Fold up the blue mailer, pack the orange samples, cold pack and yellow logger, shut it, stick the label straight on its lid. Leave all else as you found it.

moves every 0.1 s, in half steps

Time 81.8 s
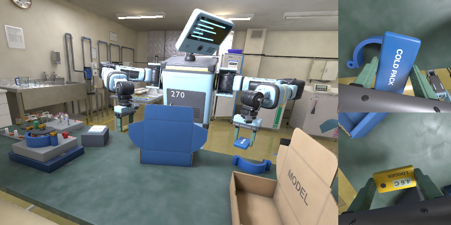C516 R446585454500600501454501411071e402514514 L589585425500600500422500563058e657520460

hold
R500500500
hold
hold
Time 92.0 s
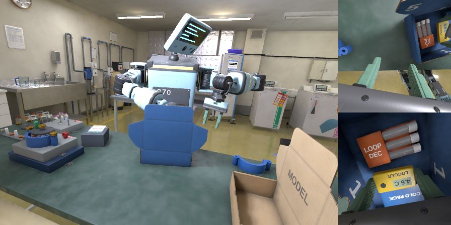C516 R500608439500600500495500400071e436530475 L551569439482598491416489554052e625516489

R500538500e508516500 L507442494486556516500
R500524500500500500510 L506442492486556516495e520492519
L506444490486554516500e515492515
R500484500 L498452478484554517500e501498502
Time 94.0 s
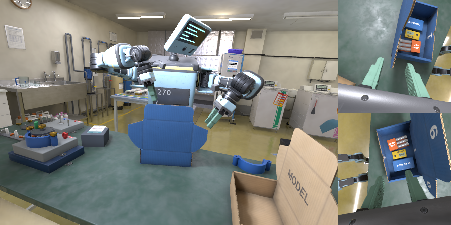C516 R481539443536593500496501400040e401503487 L541561416448585504505498600042e611523478

R497464401500502479500
R511494399499502484500e551512473
R523520412501500487500e560516470
R525526441500500492500
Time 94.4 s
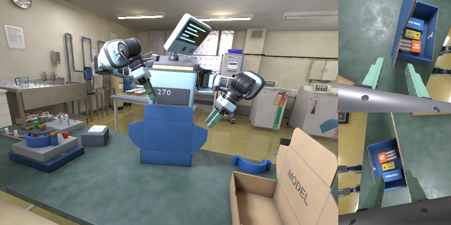C516 R482536423548587500496503400040e410506482 L541560416448585504504498600042e611522479

R515520473
hold
hold
hold
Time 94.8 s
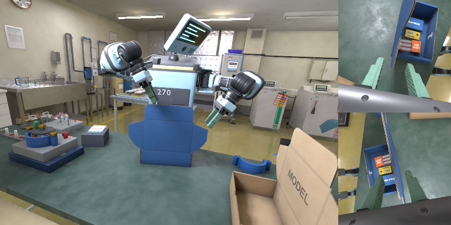C516 R484538419550587500495502400040e413507480 L541561416448585504505498600042e611522479

hold
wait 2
R500500500
hold
hold
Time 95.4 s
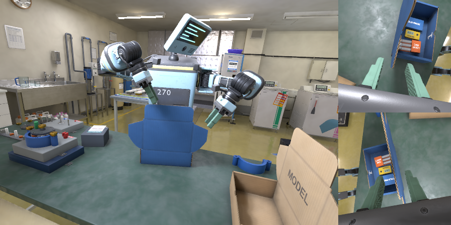C516 R484538419550587500495502400040e413507480 L541561416448585504505498600042e611522479

R510516499499500498495 L494510500500500500493
R518532499499500498490 L486522502500500500488
R523540500 L482528503
R523536500498500501494 L484526501500500500494
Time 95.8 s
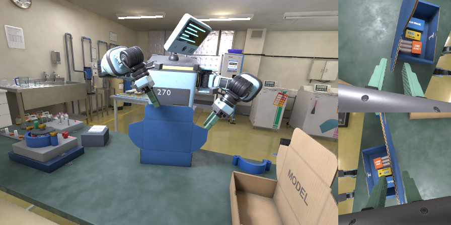C516 R487543419550586500495502400030e414511479 L539564416448585504505498600030e610524478

R523538502 L484526501
R519534501500500500476 L486526502500500500476
R513522501 L490516503
hold
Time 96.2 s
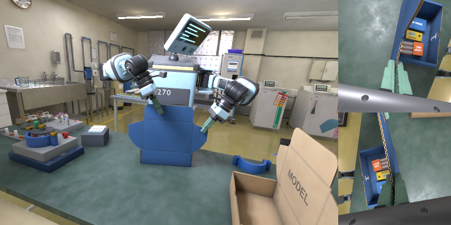C516 R491550419550587499495502400003e416514478 L536569417448585504505498600003e609527478

hold
R502502499498500501500
R501502504484500501500e477492508
R502504508467500501500
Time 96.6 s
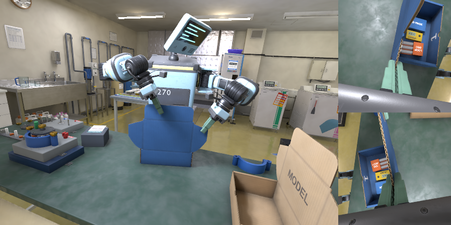C516 R491550419550587495495497400002e414513479 L536569417448585504505498600002e609526478

R501506512451500502500
R500506515440500502500
R500510515438500503500e440492530
R499510513440500502500e452488528
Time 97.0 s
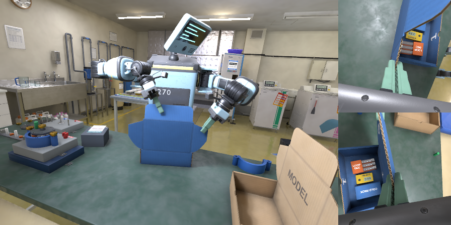C516 R491551423548579461496458409002e401512485 L536569417448585504505498600002e609527478

R501512510442500502500e463498523
R501514510447500503500e471522516
R501516510449498502500
R502516508447498503500e482580509
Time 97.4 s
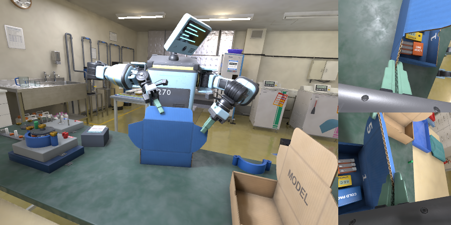C516 R491553425547558433497425434002e394516489 L536569417448585504505499600002e609526478

R502518506447498503500e487610512
R501518504446500501500e493618519
R501518502446500501500e498604523
R501518502447500503500
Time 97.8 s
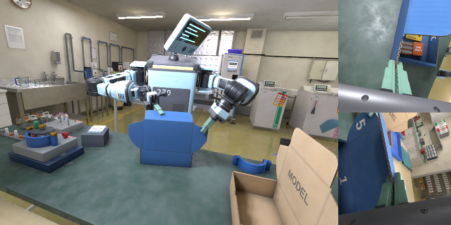C516 R491556427546526415498405470002e392539493 L536569417448585503504499600002e609526478

R500518500447500503500
R500518500445500503500
R499518498445502503500e514574527
R501518496447502503500e521564523
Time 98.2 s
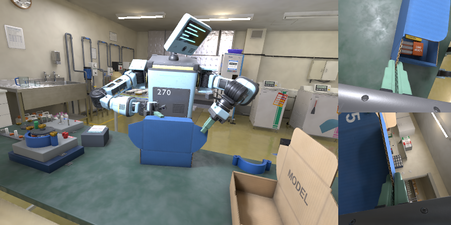C516 R491559427546490412500401511002e394556500 L536569417448585503504499600002e609526478

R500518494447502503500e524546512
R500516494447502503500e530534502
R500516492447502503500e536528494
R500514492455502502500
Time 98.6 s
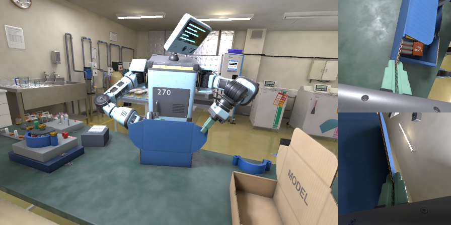C516 R491562426547457423502413549002e399564501 L536569417448586503504499600002e609526478

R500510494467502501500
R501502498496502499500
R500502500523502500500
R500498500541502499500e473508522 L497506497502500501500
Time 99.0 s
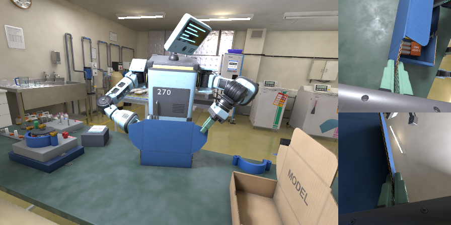C516 R491562426547454425502416554002e401566501 L536570417448585504505498600005e609527478

R498490501549502498500e473510529
R497488505551502496510e479504522
R497486503549502497507e482482501
R498486501549502497500e483450476 L502498499
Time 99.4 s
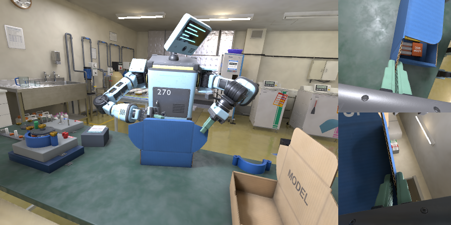C516 R491560427546483413501402519011e396565504 L536569417447585504505499600002e609527478

R500486500549500498507e483428461
R499486498551500498500e486414458
R499488498556500499500e491412461
R495482504558500498505e491410469
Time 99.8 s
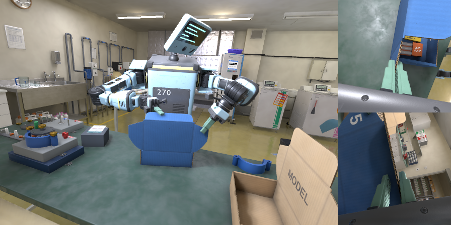C516 R491557427546516413499402482018e392548496 L536569417448585504505498600002e609527478

R487474514558500498500e484408482
R478464525556500499505e479404491
R471452531555500497500
R460452534553500497504
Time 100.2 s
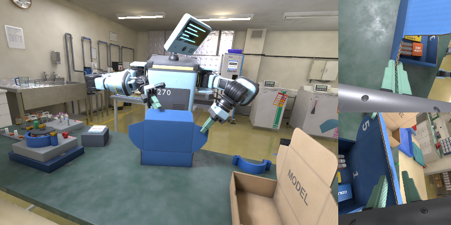C516 R487549431546548426497417445028e388528494 L536569417447585504505498600002e609527478

R442454529551500498500e464442529
R422468520553500497504e460470536
R401486509555498495500
R386504501557498494503
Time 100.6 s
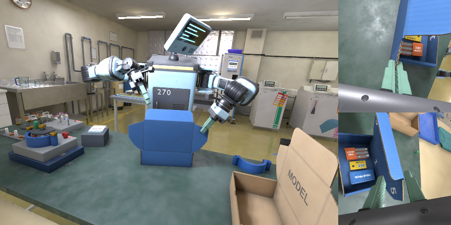C516 R471542436548571449496443418036e380520502 L536569417447585504505498600002e609527478

R386508493557498494500
R402516484557498494500
R443534462551498496500
R483550440545498498500
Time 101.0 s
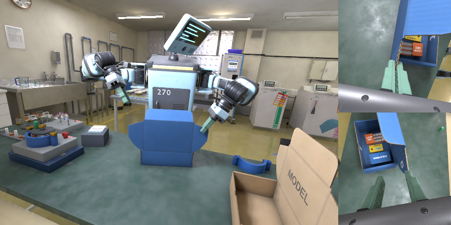C516 R451545432552583480495480402039e379520502 L536569417448585504505498600002e609527478

R516570439537500500500
R533584449529500500500e572522440
R531566470517500501500
R515532487
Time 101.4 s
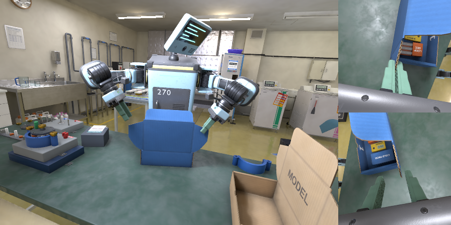C516 R456559421553585500496502400039e393524490 L536569416447585504505498600002e609527478

hold
hold
hold
hold
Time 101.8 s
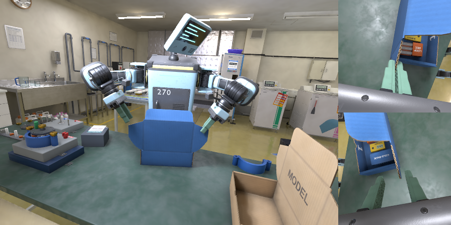C516 R456560421553585499496502400039e394524490 L536569417448585504505498600002e609527478

R512516497500500500492
R523532492498498499483
R530540489498496499500
R528536490498496501477
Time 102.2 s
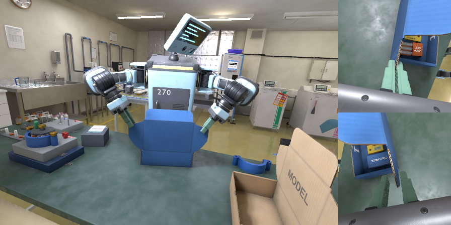C516 R461567419554584499498501400016e396527488 L536569417447585504505498600002e609527478

R517522493
hold
R500504500
R501504502500502500500 L498500501500498500500
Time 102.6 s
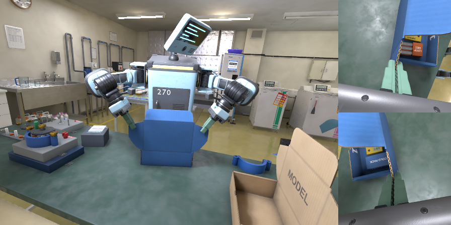C516 R462568418553585499498501400002e398528487 L536569417448585504504498600002e609527478

R501504504500514500500 L502500506498482501500
R503504510500530500500 L503500512498462501500
R502504516500548500500 L501500516498448501500e546486531
R504504520500558500500 L499498517500442500500
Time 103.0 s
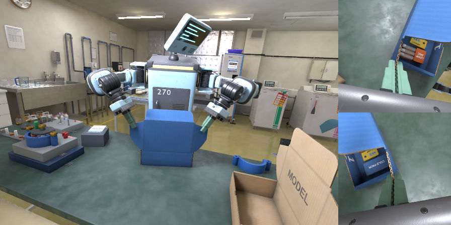C516 R462568421551585486473500404002e393528491 L536569419449585487476500597002e616526482

R506504521500564500500e459484530 L495498518500438500500
R510504520500566500500e469480521 L491500519500434500500
R512504520500566500500 L489500520500434500500
R514504521498564501500 L487500520500436500500e497508497
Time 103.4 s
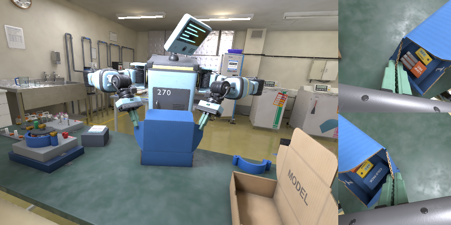C516 R465568425539584463432499427002e386525496 L534569424460584464434501575002e621522485

R516504518498564499500 L484500517498436501500
R518504518498566499500 L482502516496434501500
R519506517496564499500 L479502514496436501500
R519506517493562498500 L479504514495438504500
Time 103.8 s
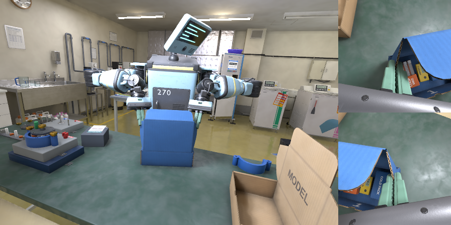C516 R468569429518582446406498466002e389525493 L530569427481582446407502537002e616524481

R521508515491558496500 L479506514491440505500
R521510515488556495500e549512467 L480508516489444505500
R517510516486546494500e544514473 L482508516485454506500
R513512517484536494500e536518481 L486510516483464507500
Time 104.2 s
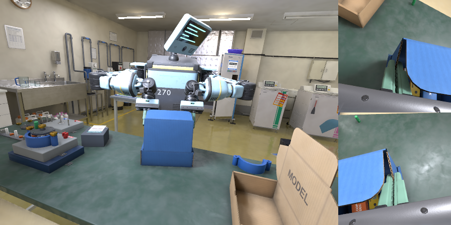C516 R472570432498575434400501504002e398527487 L527571431501575434400500499002e604527475

R508518523476522496500e521528492 L490516522476478505500
R504524528466510499500e509534502 L494522529468490503500
R503532532458504499500e504544505 L497530534459496501500
R502536535456500500500e506552507 L499532534456500500500
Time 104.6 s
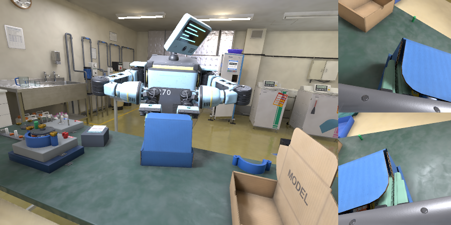C516 R473575438493555417401505512002e401534486 L526575437505555417400496491002e600534474

R501540533454500500500e510558507 L499536532454500500500
R500542531452500501500e517560508 L498540530454500499500
R501542527457500502500e521556509 L499540525456502500500
R502540522461498501500e521550509 L500538521460502499500e476554509
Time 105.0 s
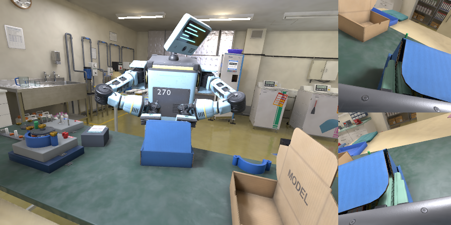C516 R473583444492525403401508510002e404546488 L526583443504525403400492494002e595545475

R502532516469498500500 L498530515468500499500e486558516
R503524510478498502518e512538511 L499524511477500500500e493554521
R504514505488498501500e503526510 L497514505487500499500e499532513
Re501512504 L499506502
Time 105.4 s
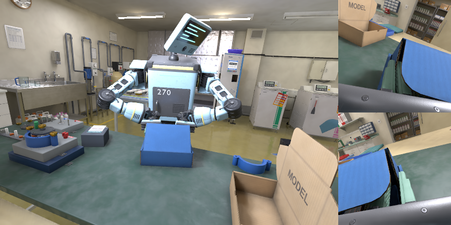C516 R473587446493510401401509508020e406554490 L526587445504510401400491495002e593555478

hold
R497500503502500501503
R480498526505494505500e463508525 L500502500
R462496550510484507508e427496544
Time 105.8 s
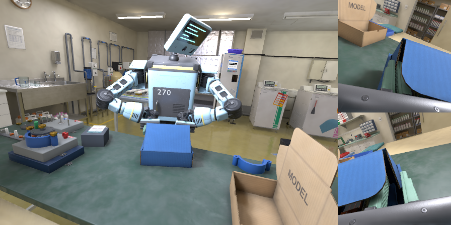C516 R471587450496513401400506505030e404555492 L526587445504510401400492496002e593555478

R439494534518472512500e394448551
R427490500523464516508e374400561
R440488478526458520500e387384565
R461482472528456519508
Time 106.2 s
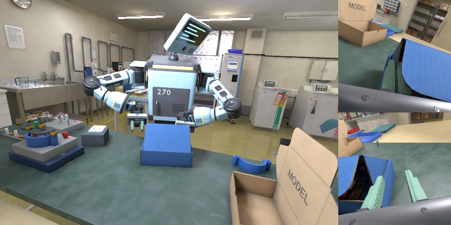C516 R458584450520530407403496478046e380538504 L526587445504510401400492495002e593555478

R479478471530458518500e438410559
R486474471530458518507e456422552
R490476474528458517500e474428534
R491476476525462516500e492424515
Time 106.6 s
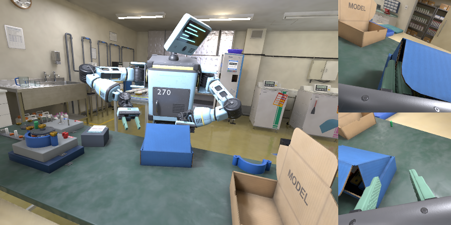C516 R455579444541552425415492448055e370520515 L526587445504510401400492495002e593555478

R496476480523464516509e509412495
R504476484523464514500e529394479
R507480490523466514511e550378469
R506480492516476512500e551402473
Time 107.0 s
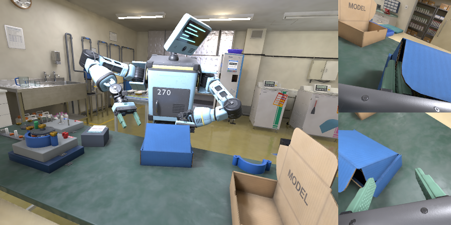C516 R456574441551567446431494427075e376499512 L526587445504510401400492495002e593555478

R507486496510484507500e535440484
R508492500510488506500e525468487
R508494500508490506500e521478488
R513492501508488506500e518484489
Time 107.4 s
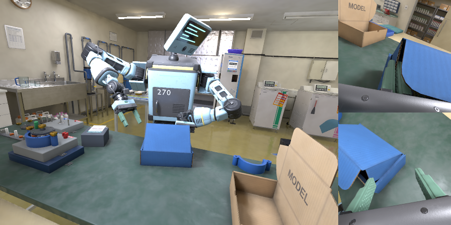C516 R458572441552572455438496421075e382490509 L526587445504510401400492495002e593555478

R512492499508488506500e510496491
R513492501510488506511e498512494
R522486504515478510500e496532487
R535478507523464514512e504544472
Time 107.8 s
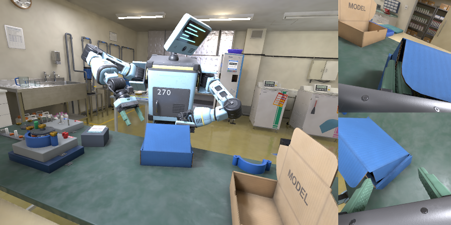C516 R462570441553579470450500413092e383492506 L526587445504510401400492495002e593555478

R546474508528458517500e529532454
R552472508528458517504e555510443
R572482513526458518500e581494433
R596494514525462516500e603498425
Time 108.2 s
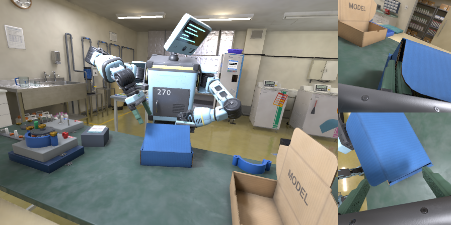C516 R475565443547588503479514403100e393495495 L526587445504510401400492495002e593555478

R610500513521468515500e617504427
R613508512518472512500e619512437
R601528511515476508500e609522451
R577550509510482507500
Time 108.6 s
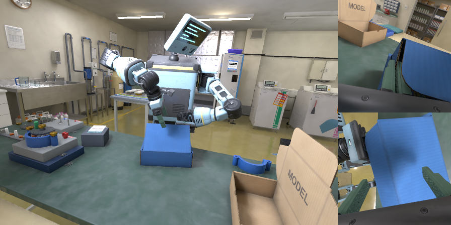C516 R497569445537590523496526404100e418498481 L526587445504510401400492495002e593555478

R547542505505490505500
hold
hold
R498500499
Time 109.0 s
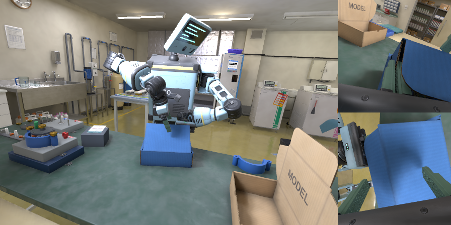C516 R501572446535590525499527404100e425501478 L526587445504510401400492495002e593555478

hold
hold
R498514499498500501500
R498528499
R498536499496498501500
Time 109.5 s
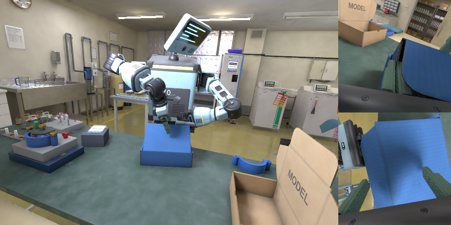C516 R501575446535591525499527404100e425503478 L526587445504510401400492495002e593555478

R498532499 L500500500500500500518
R498520501
R500506500498500499500
hold
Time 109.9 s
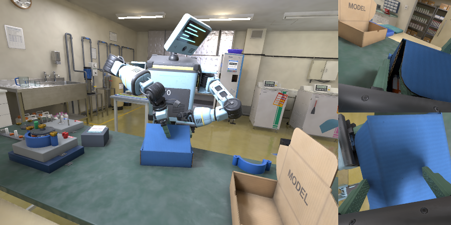C516 R500580445535591523499525403100e424505477 L526587445504510401400492495020e593555478

R500502500500500500500 L503500503502502499504
L522498527505508496500e539506520
L544494544508516492508e577504538
L564494519512528484500
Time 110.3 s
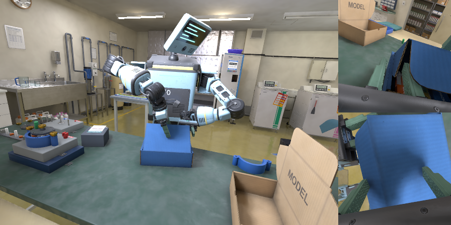C516 R500580445535591523500525403100e424505477 L530587450498513401400495501032e601555482

L569494480516538477508
L553492454520542474500
L530492446520544474508
L517490441521544473500
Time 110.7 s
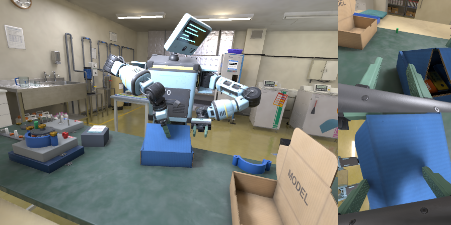C516 R500580445535591523499524403100e424505477 L541585442474528408405512530048e625536491

L513490442521546473507e551422540
L509490445522546475500e533432530
Re502492501 L509490450521542478500e517442516
L503490468513526486500e510476512
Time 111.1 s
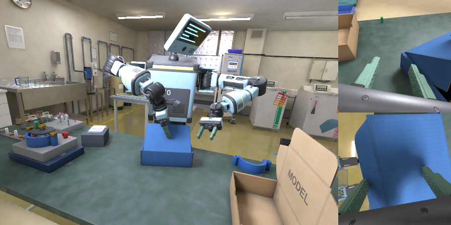C516 R500580445535591523499524403100e424504477 L544583431456546423421521558055e633521497

Le510514514
Le510534514
L501502502500500500500e511538516
Le509538516
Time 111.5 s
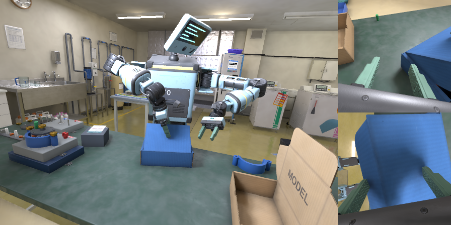C516 R500580445535591523500524403100e425504477 L544583429452551428427522565055e635526500

Le507536517
Le506536515
Le504536515
Le504536515
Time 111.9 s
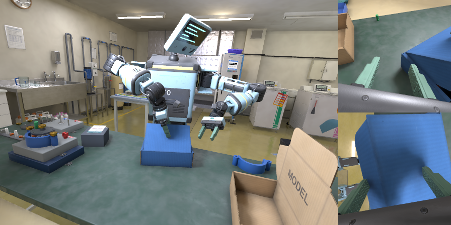C516 R500580445535591523500524403100e425504477 L544583429452551428427522565055e636533503

Le502534516
Le500536515
Le500536515
Le498538515
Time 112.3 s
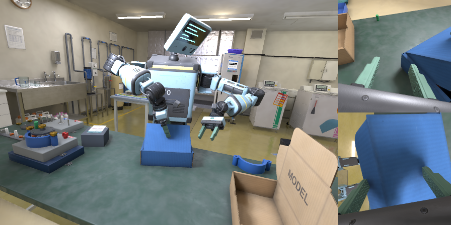C516 R500580445535591523499524403100e425504477 L544582429452551428427522564055e636541506

Le498538515
Le496536516
Le494538516
L501498498e492540517
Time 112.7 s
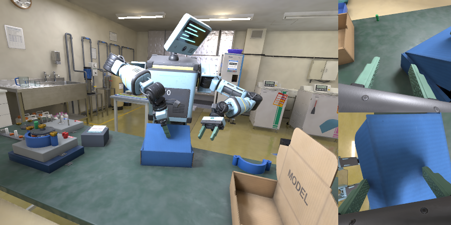C516 R500580445535591523499524403100e425504477 L544582429452550428427522564055e636549510

Le490542517
Le488544518
L500500500e486544516
L499502498501502498504e485540513
